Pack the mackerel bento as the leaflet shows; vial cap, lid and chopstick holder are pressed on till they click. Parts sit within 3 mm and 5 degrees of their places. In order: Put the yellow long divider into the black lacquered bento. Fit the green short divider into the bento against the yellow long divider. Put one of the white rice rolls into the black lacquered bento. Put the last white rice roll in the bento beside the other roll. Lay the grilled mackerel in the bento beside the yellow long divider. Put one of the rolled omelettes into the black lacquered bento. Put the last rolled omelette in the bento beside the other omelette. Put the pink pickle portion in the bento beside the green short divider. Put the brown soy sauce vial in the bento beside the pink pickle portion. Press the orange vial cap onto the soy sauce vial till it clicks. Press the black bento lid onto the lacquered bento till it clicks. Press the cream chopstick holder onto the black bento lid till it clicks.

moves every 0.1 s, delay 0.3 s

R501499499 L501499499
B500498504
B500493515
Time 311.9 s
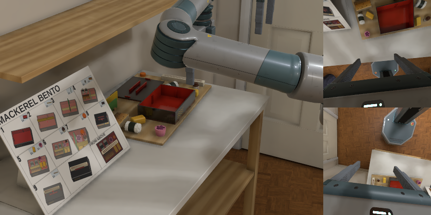C527 R591650717500600500456500410128e661597763 L527666639500600500544500590128e505609557

B499487529
B499481543
R501499499 B499476555
B500472564
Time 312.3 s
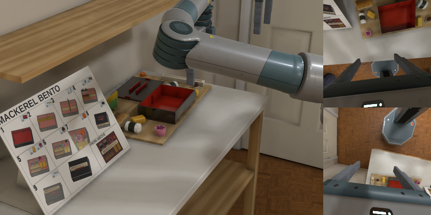C527 R589650716500600500459500409128e659597764 L527666636500600500541500591128e507609556

B500469570
L500500499 B500468573
B500468573
B500470569
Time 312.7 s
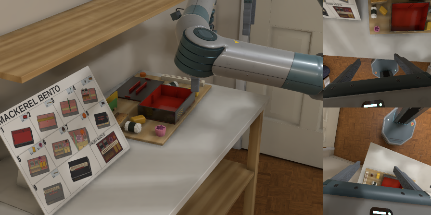C527 R575650714500600500475500403128e638597772 L527666624500600500525500597128e520609543

B499473562
B499477552
B500482541
B500488527
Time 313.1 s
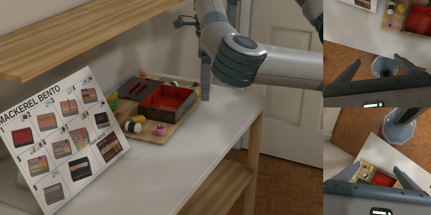C527 R560650708500600500494500400128e607597777 L530666611500600500506500600128e541609528

B500495512
hold
hold
hold
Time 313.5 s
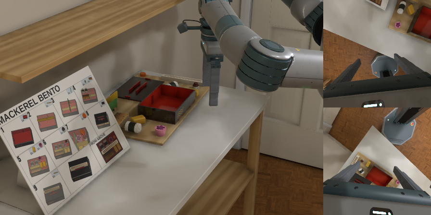C527 R550650703500600500506500400128e588597777 L533666603500600500494500600128e555609522

hold
L501499500
hold
hold
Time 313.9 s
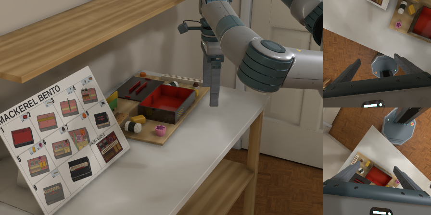C527 R550650702500600500507500400128e588597777 L533666602500600500493500600128e555609521

hold
R501502499e498504499 L501503499e499505500
R501509499e498510499 L501509499e499511500
R501518499e498518499 L501518499e499520500
R501527499e498525500 L501527499e499527500
R501531499e498529500 L501531499e499530500
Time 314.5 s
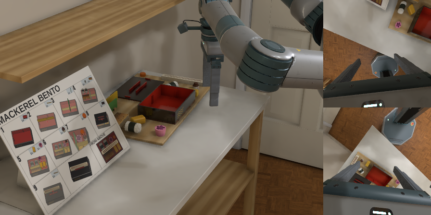C527 R550650702500600500507500400128e588597777 L533666603500600500493500600128e555610522

R501529499e498529500 L501530499e499530500
R501527499e499528499 L501527499e499529500
R502526499e499528499 L501527500e499529501
R502527499e499529499 L501528499e499530501
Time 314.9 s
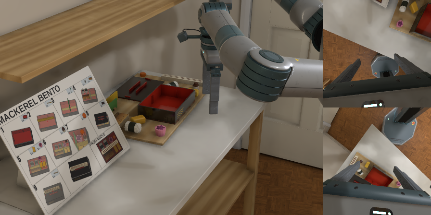C527 R550658702500600500507500400128e588604777 L533674603500600500493500600128e555617521

R501528499e498529499 L501528500e499530501
R501526499e498528499 L501526499e500529500
R501526499e498528499 L501526499e500529500
R501523499e499527499 L501524499e500527501
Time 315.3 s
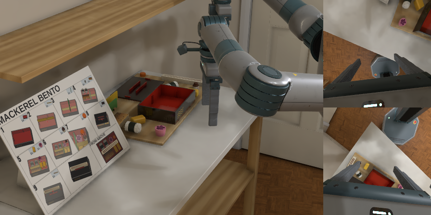C527 R550666702500600500507500400128e588613777 L533682603500600500493500600128e555626521

R501518500e499523498 L501518499e500522501
hold
hold
hold
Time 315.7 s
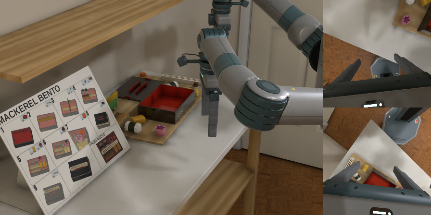C527 R550675702500600500507500400128e587622777 L533691603500600500493500600128e555635521

hold
R498502498498504500460
R494504497496509500460
R487507496493517500460
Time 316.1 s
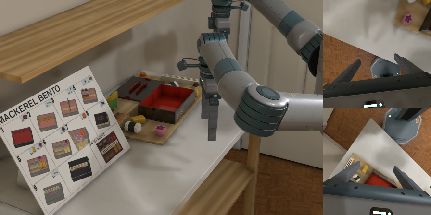C527 R550678703500600500507500400128e588626777 L533694603500600500493500600128e555638522

R480510495490525500460
R474512494487531500460
R471514494485534501469e508517510
R469514494485535501500e508516510
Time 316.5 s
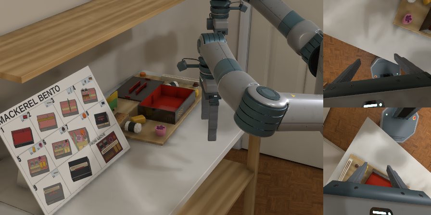C527 R548680702500600496499496400073e588627778 L533694603500600500493500600128e555638522

R469514494485535500500e508514509
R470514494485534498500
R471514494484534496500
R471513494483533495500
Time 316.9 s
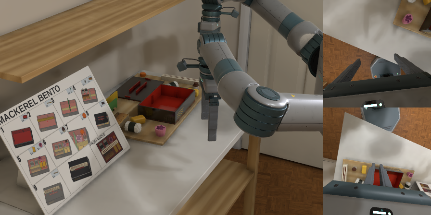C527 R539684700496598482464482409017e590632781 L533694603500600500493500600128e555638522

R471512494483532495500
R471512494483531495500
R471512495483531494500
R473512495483529492500
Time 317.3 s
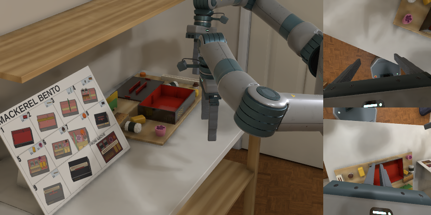C527 R529689699491594468432470433017e592637783 L533694603500600500493500600128e555638522

R474512495483528490500
R474511495483526489500e498509501
R474510495482525489500
R471509495482524491500
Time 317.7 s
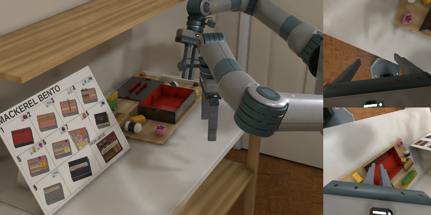C527 R520693697484588455412467466017e592643785 L533694603500600500493500600128e555638522

R468509495483523492500
R460508495486520493500
R451507495490517494500
R441505495493513494500e461497477
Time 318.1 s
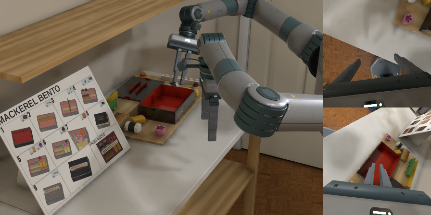C527 R511697696480580444403475498017e592646786 L533694603500600500493500600128e555638522

R436504495496510494500e454494470 L501500499
R433504495497508494500e449495464
R432504495498508494500e448498460
R431503495498508495500e449501457
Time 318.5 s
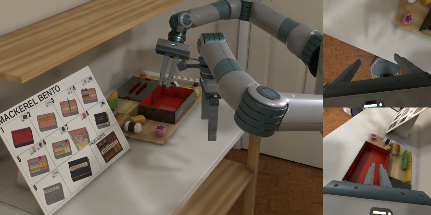C527 R496700694474574438403484521017e585647782 L533694603500600500493500600128e555638522

R432503495498508495500
R434504495498508495500
R438504495497507496500
R451505495498506497500
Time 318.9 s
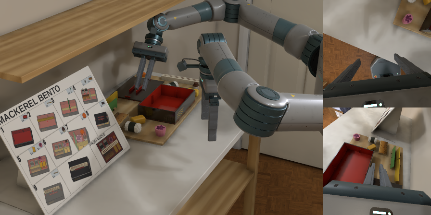C527 R474701693475574437405492530017e569646771 L533694603500600500493500600128e555638522

R465506496498505498500
R481505497
R492503499
R498501499
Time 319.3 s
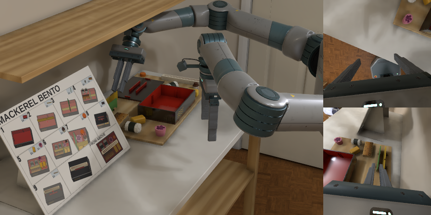C527 R454703692475573437407499537017e554649755 L533694603500600500493500600128e555638522

hold
hold
hold
hold
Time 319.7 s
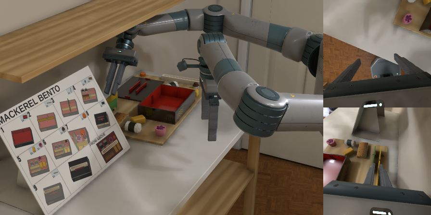C527 R449705692474573437408501539017e551651751 L533694603500600500493500600128e555638522

hold
hold
R502497499
hold
R502497499
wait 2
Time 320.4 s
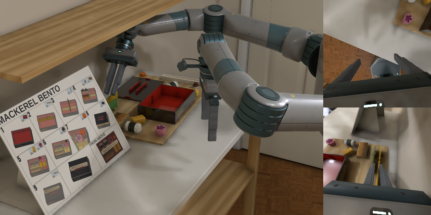C527 R449705691473573437408500539017e551651751 L533694603500600500493500600128e555638522

R499499498501500500506
R496501497
R493506492
R491512488
R491517484
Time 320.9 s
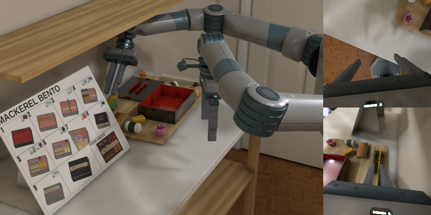C527 R449705691473573437408500539023e551651751 L533694603500600500493500600128e555638522

R492518484
R495514486
R497509490
hold
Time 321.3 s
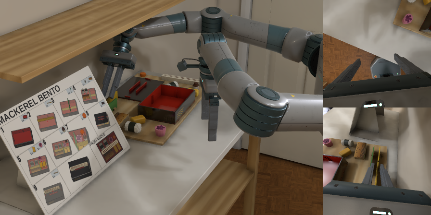C527 R446708689474574438408500539023e548653747 L533694603500600500493500600128e555638522

hold
hold
R501499499
hold
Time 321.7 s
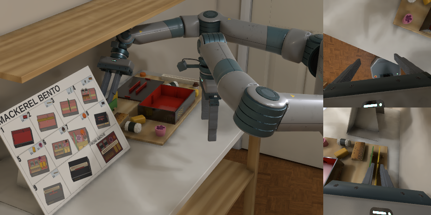C527 R444712685473574438408500539023e546655744 L533694603500600500493500600128e555638522

hold
R501499499500500500478
hold
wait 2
R502495499
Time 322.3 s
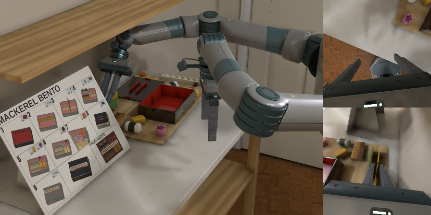C527 R444713685473574438408500539020e546655744 L533694603500600500493500600128e555638522

R502489499
R502478500
R502465500500501500500e500482496
R504460500500506500500e507475505
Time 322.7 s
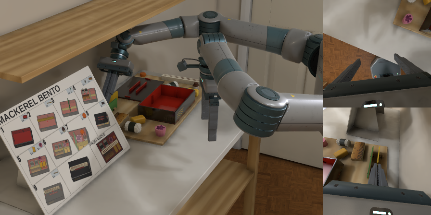C527 R444712685473574438408500539003e546655744 L533694603500600500493500600128e555638522

R507462500500514500500e516469517
R511472500501522500500e525465526
R515483501500529501500e529459528
R517492501500533501500e528454520
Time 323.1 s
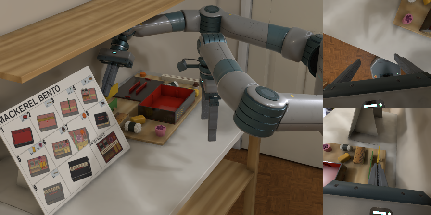C527 R444702685471574439409500542003e547650745 L533694603500600500493500600128e555638522

R518496501499533500500e524449508
R518498501499531500500
R502499499500501499500
R502500499500501500500
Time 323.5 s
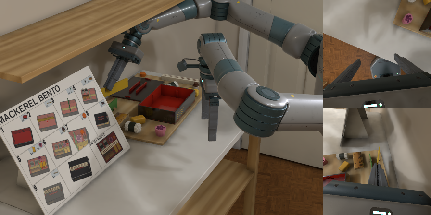C527 R448698686455574449424499565003e556637753 L533694603500600500493500600128e555638522

hold
hold
hold
hold
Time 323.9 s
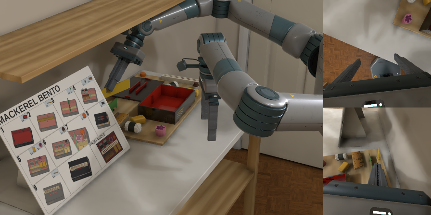C527 R448699686453574452428499569003e557635754 L533694603500600500493500600128e555638522

R501498498e496512500
Re496518502
Re495525504
Re496527505
Re497528505
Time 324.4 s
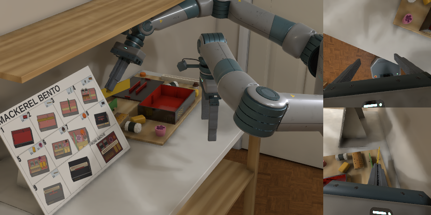C527 R449698686453574452428499569003e557635754 L533694603500600500493500600128e555638522

Re497528504
Re495530502
Re495530501
hold
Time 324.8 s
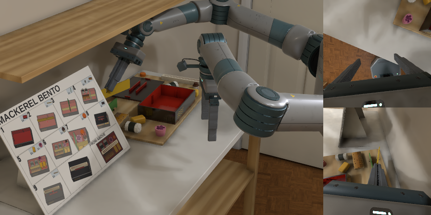C527 R448698686453574452428499569003e556643756 L533694603500600500493500600128e555638522

Re497516499
hold
hold
hold
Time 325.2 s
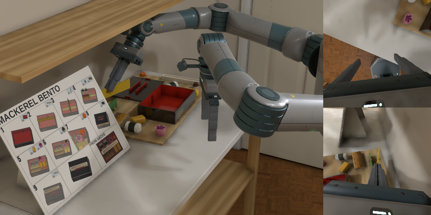C527 R448699686453574452428499569003e556651758 L533694603500600500493500600128e555638522

hold
R508498497500501500500
R517497493500503500500
R532496487500506500500
R545495482500508500500
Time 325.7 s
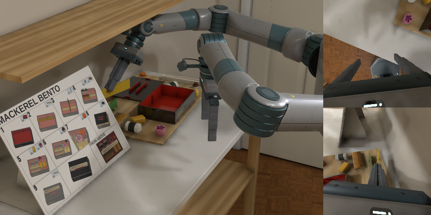C527 R448698686453574452428499569003e556653758 L533694603500600500493500600128e555638522

R555495478500511500500
R558495477500513500500
R551496482500520499500
R541497489499526499500
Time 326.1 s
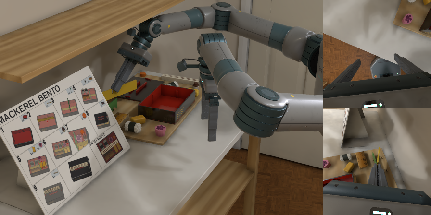C527 R456698683450574455432499573003e560651762 L533694603500600500493500600128e555638522

R528498498499533499500
R519497505499538500500e487487483
R513497509500542501500e479484473
R512497511500544501500e474484466
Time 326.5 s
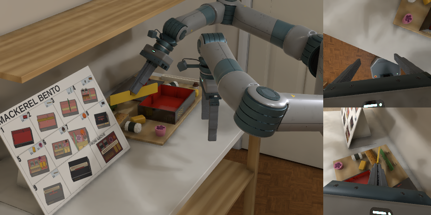C527 R473697677443574466447499585003e565646766 L533694603500600500493500600128e555638522

R513497512500545501500e470485458
R515497512500546501500e468486453
R516498512501546500500e468488451
R517499511501545500500e469490448
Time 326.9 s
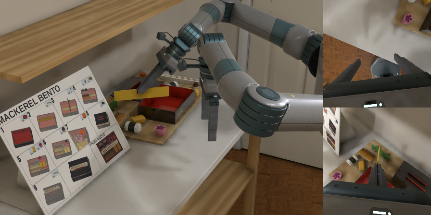C527 R477697679434574488482500598003e560642761 L533694603500600500493500600128e555638522

R518499511501545500500e472491449
R519499510501544500500e477481447
R521499510501544500500e483469444
R522498509501545500500e489460443
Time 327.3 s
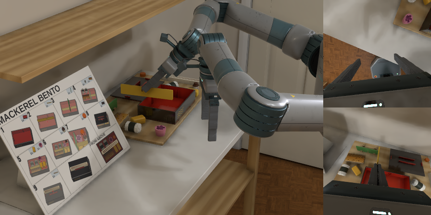C527 R482697683438574525537500593003e551638747 L533694603500600500493500600128e555638522

R522498508501545500500e493459442
R522497507500545500500e496464444
R522498507500544500500e496476452
R522498506500544501500e496484457
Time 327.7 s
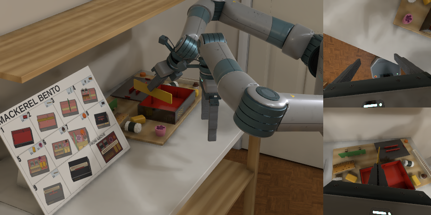C527 R488697686456574552576500565003e545629730 L533694603500600500493500600128e555638522

R523498505500544501500e494495465
R523498504501543500500e494498469
R521499502501540500500e495501474
R519500501501536500500e495504481
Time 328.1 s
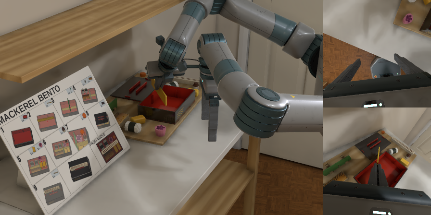C527 R495697689486574566598499521003e544619714 L533694602500600500493500600128e555638522

R514502500500526501500
R509503500500517500500
R505504500
R503504500
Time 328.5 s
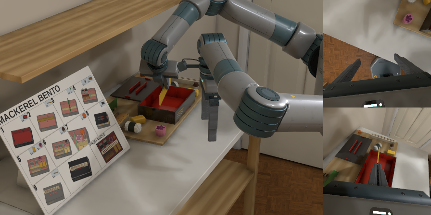C527 R501697690517573566597500475003e543618706 L533694602500600500493500600128e555638522

hold
hold
hold
hold
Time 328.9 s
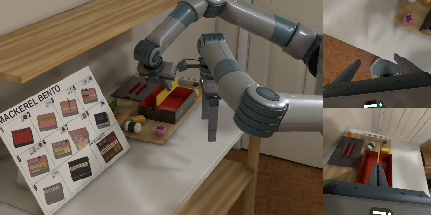C527 R504698690527573563592500461003e542620705 L533694602500600500493500600128e555638522

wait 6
R501499501
hold
hold
R500500501
R500502501
R500504501500500501500
R500505501
R500506501
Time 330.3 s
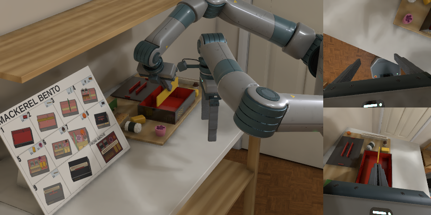C527 R504699690527573563592499461003e542620705 L533694602500600500493500600128e555638522

R501506501
R501507501
R501506500
R501507500
